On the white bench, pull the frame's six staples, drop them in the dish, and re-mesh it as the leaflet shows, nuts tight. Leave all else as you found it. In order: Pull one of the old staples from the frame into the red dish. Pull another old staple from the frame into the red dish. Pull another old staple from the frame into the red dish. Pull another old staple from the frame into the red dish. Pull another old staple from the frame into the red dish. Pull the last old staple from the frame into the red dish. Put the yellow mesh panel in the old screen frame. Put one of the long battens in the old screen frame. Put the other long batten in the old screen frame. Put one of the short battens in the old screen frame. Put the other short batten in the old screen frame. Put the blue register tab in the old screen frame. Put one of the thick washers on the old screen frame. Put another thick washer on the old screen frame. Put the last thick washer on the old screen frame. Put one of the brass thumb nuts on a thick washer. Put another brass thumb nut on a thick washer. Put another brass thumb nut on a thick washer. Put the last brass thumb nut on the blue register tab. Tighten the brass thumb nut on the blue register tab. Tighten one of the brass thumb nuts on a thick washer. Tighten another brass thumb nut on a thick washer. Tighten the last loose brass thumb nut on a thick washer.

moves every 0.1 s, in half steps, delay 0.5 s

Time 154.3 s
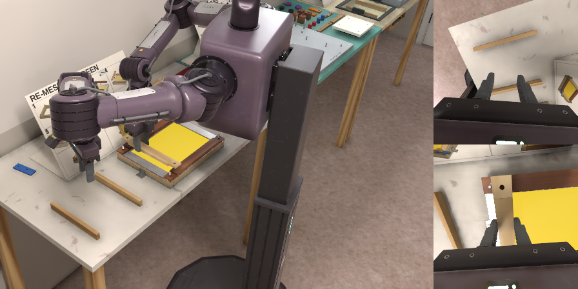C537 R454765586500600500559500581029e482669648 L423743525500600500445500583042e440645460

R503506503
R504506501
hold
R503502500
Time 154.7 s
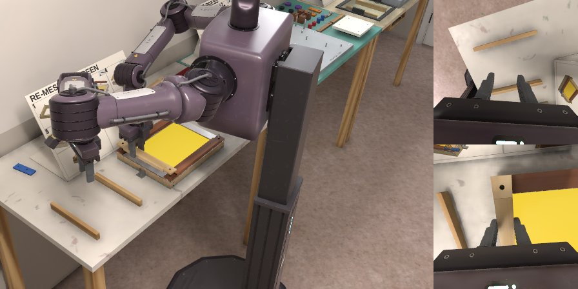C537 R451767583500600500559500580029e480670644 L423743525500600500445500583042e440645460

R500502500500502500500
R500504500
R501506499
R500512497
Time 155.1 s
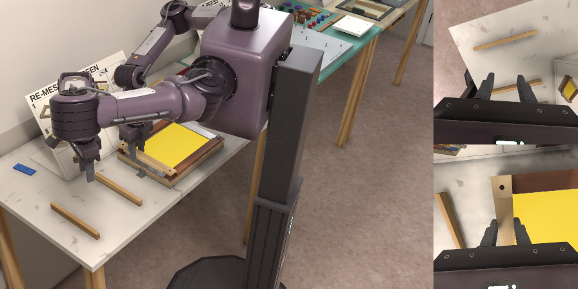C537 R451769583500600500559500580029e480671644 L423743525500600500445500583042e440645460

R500516497
R500514497
R500506497499500501500
hold
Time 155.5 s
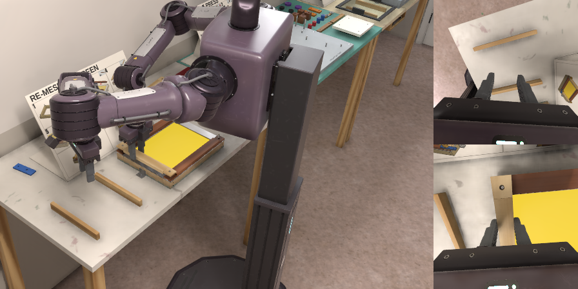C537 R451770583500600500560500580029e480672644 L423743525500600500445500583042e440645460

hold
R500500500499500501513
hold
hold
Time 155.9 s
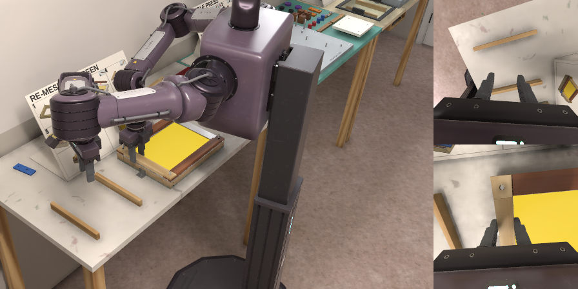C537 R451773583500600500560499580029e480673643 L423743525500600500445500583042e440645460

hold
hold
R501498499500500500500
R503498500
hold
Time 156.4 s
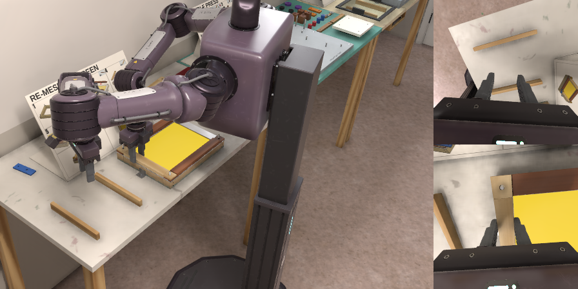C537 R451773583500600500560500580029e480673643 L423743525500600500445500583042e440645460

R503482503
R503452503
R510444518500494500500
R520458545500482500500
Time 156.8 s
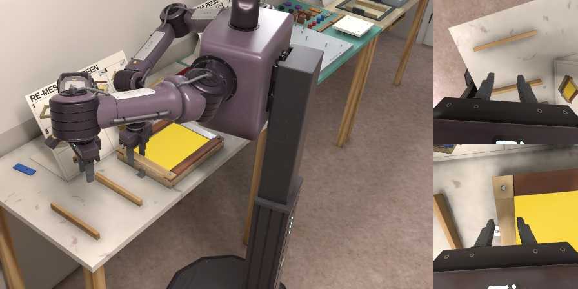C537 R451773583500600500560500580042e480673643 L423743525500600500445500583042e440645460

R528476572500474500500
R534490589500468500500e549468567
R535498596500466500500e557470567
R535500596500464500500
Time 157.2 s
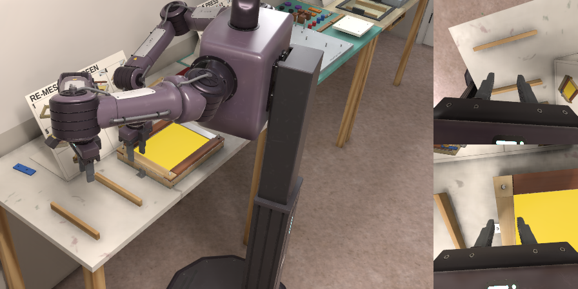C537 R451766583500600500559500581042e481669646 L423743525500600500445500583042e440645460

R536500594500464500500
R536498594500464500500
R536498594500464500500
R536498594500466500500
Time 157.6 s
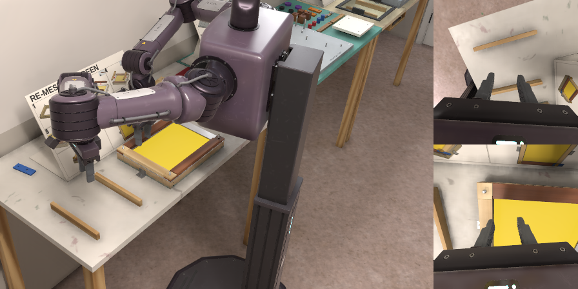C537 R457762600500600500541500591042e492663661 L423743526500600500445500583042e440645460

R536500594501466499500
R534500594500464500500
R532500596500464500500e571486519
R529498599501466499500e564488515
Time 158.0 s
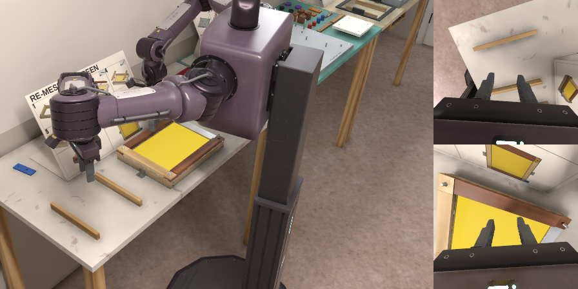C537 R464762621500600500514500599042e509659673 L423743525500600500445500583042e440645460

R521498596500466500500e552494509
R508500592501464501500e541502507
R495500585501464501500e518506504
R485498575501464499500
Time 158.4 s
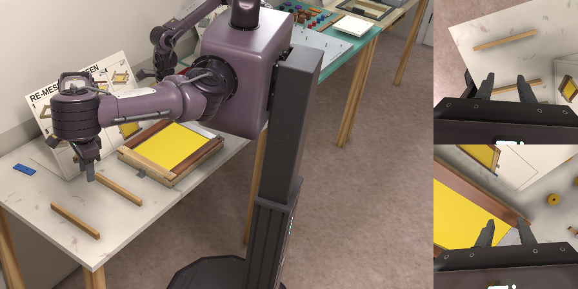C537 R472762642500600499487501599042e527656680 L423743526500600500445500583042e440645460

R470498565500464500500
R455498557500464500500
R443498553501466501500
R429498556501466501500
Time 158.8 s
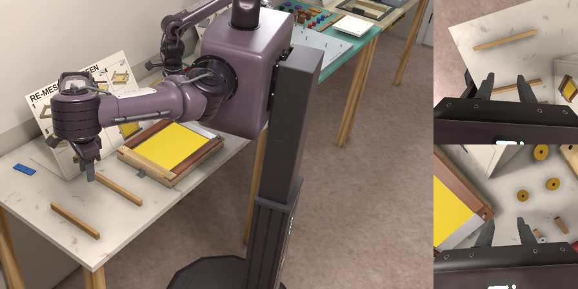C537 R475762664500600500461500592042e537656681 L423743526500600500445500583042e440645460

R423502559501466499500
R421504557501466499500
R430506549501468501500
R444506540501472501500
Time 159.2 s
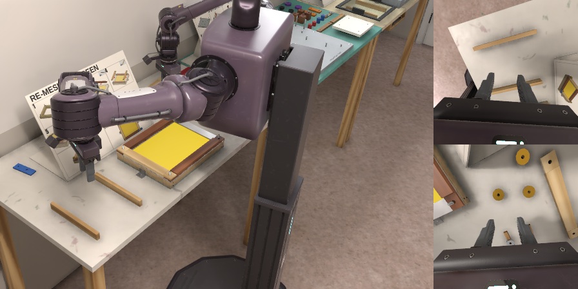C537 R467762678500600499437501578042e530655680 L423743526500600500445500583042e440645460

R466504526501482501500
R487500510
hold
hold
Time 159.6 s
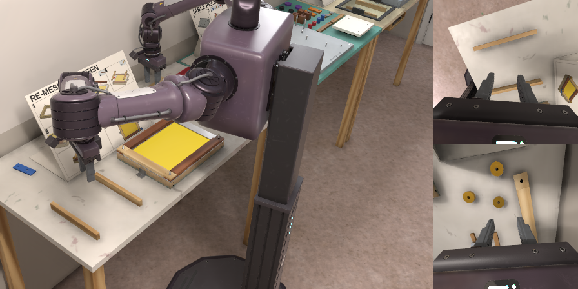C537 R450763691501600499419501559042e511657674 L423743526500600499445500583042e440645460

R503498500
R503510500
R504534499500498500500
R506550497
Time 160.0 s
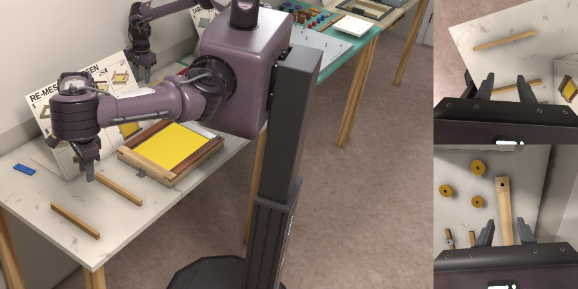C537 R443764696500600500413500550042e505659671 L423743526500600500445500583042e440645460

R504556499
R504552499
R503542497
R504528499
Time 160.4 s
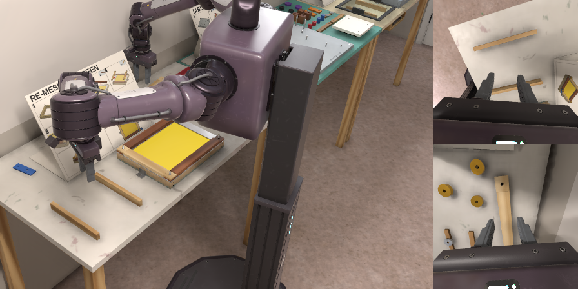C537 R443766696500600500413500550042e504661670 L423743526500600500445500583042e440645460

hold
R501500499
hold
R504498499500500500460
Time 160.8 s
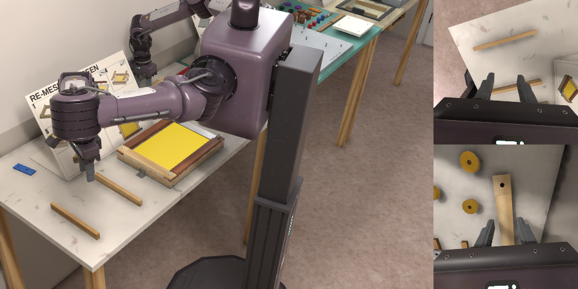C537 R444779696500600500413500549042e500668667 L423743526500600500445500583042e440645460

R504498499500500500460
R501498499501500501460
R501498499
R504498499500500500500
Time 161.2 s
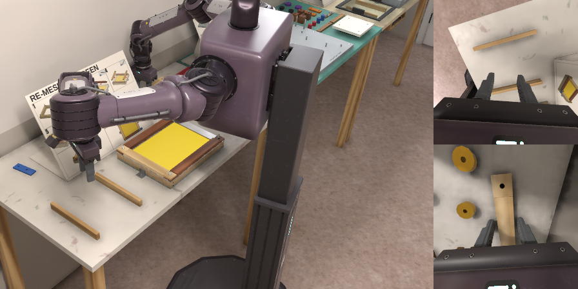C537 R443781696500600500413500549042e500670666 L423743526500600500445500583042e440645460

R504498499500500500470
hold
hold
hold
hold
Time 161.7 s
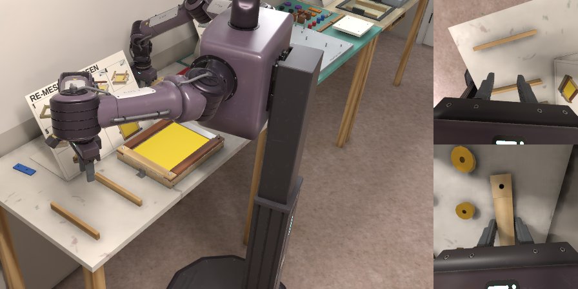C537 R443781696500600500413500549030e500670666 L423743526500600500445500583042e440645460

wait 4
R504498499
hold
hold
hold
R504464499
R506432497
R514416491500506500500
R529418478499514499500
R550442463499536499500
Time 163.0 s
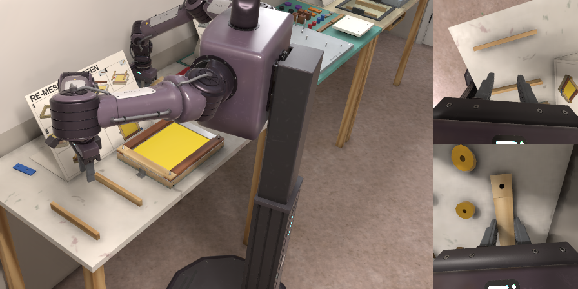C537 R444781696500600500413500549029e500670666 L423743526500600500445500583042e440645460

R570474448500558500500
R581492440500566500500e582494527
R587496434499564499500e578500520
R587498431499560499500e575506515
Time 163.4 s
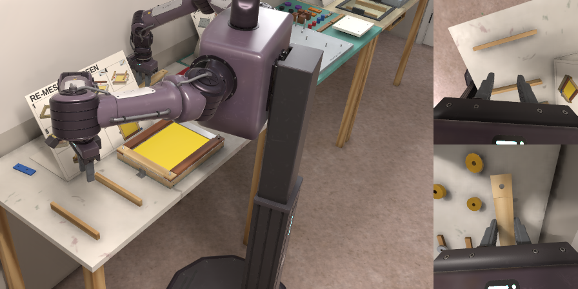C537 R446767695500600501415499552029e509658673 L423743526500600500445500583042e440645460

R584498431500558500500e571504510
R581500431500562500500e567502506
R574500430500566500500
R560498430499566499500
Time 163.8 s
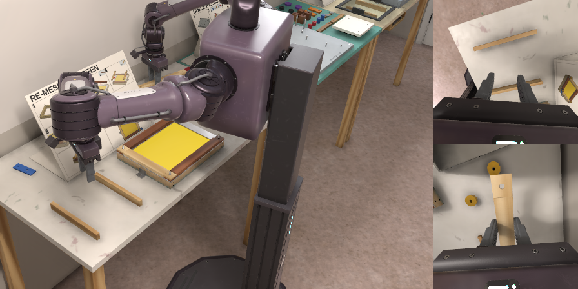C537 R461762684500600501444499583029e529656680 L423743526500600500445500583042e440645460

R547500434499564499500
R544504426500564500500
R546506416500564500500
R540508425500554500500
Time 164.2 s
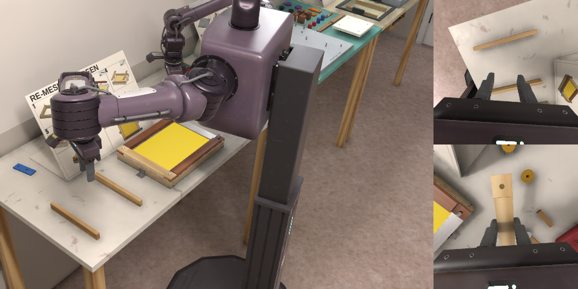C537 R479762669500600501488499599029e545657681 L423743526500600500445500583042e440645460

R530508443500540500500
R517504469497522500500
R507502490497508500500
R503500500
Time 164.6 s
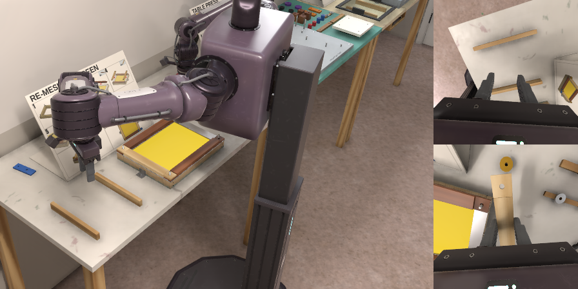C537 R490763652500600501537499593029e549659681 L423743526500600500445500583042e440645460

hold
hold
hold
hold
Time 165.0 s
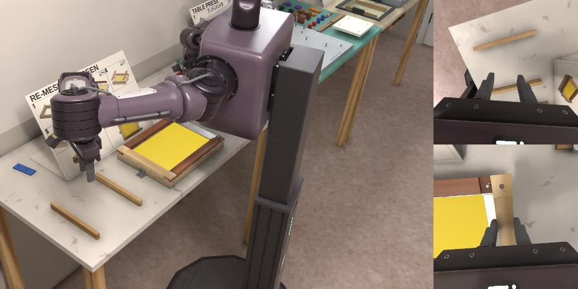C537 R495764642500600500559500581029e549660681 L423743525500600500445500583042e440645460

R500498500
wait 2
R501500499
hold
R497502492
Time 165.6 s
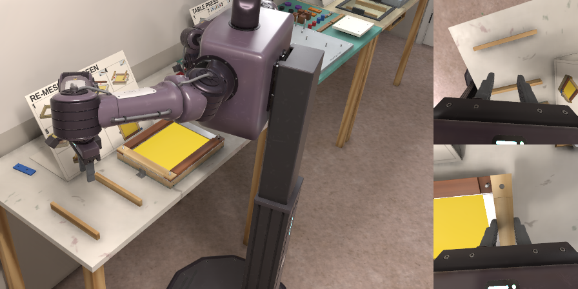C537 R495764642500600500560500580029e549660681 L423743526500600500445500583042e440645460

R490508482
R484514476e450502499
R484514473e450502499
R488510480501500501500e467506499
R497506492
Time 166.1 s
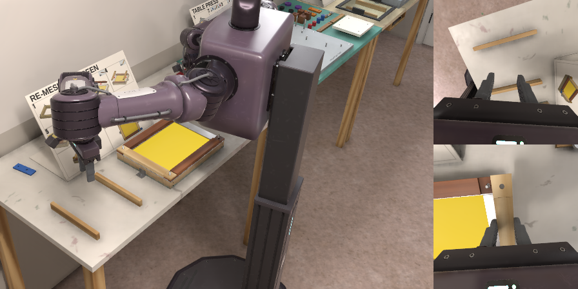C537 R495764642500600500560500580029e548661681 L423743526500600500445500583042e440645460

R501504499
R503504500
R503504500500498500500
R503504500
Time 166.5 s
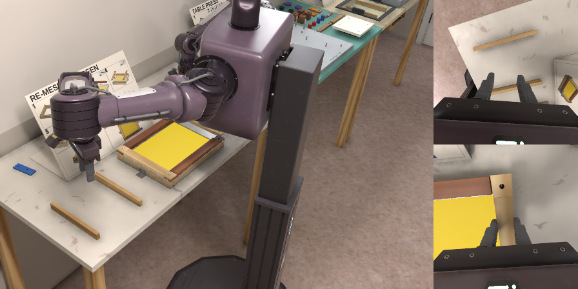C537 R491768637500600500560500580029e539662681 L423743526500600500445501583042e440645460

R501502499
R501502499500502500500
R501504499
R503508500
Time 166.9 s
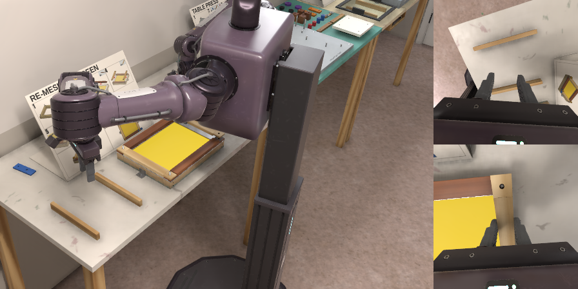C537 R491769637500600500559500581029e538662681 L423743526500600500445500583042e440645460

R504512501
R503514500
R503512500
R503506500
